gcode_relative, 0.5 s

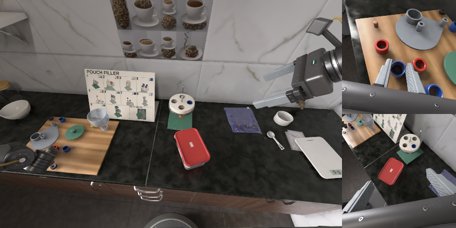R 427 -260 466, 41 49 -77, 83 -55 9, 110. L 447 624 40, 44 60 -67, 81 -59 0, 30. Base. Camera 128 -1 708, 66 -1 -75, -1 -100 0

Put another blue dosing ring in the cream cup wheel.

T2 G91 G1 X20.9 Y-33.7 Z56.6 A-0.5 B0.1 C-4.3 S0.0
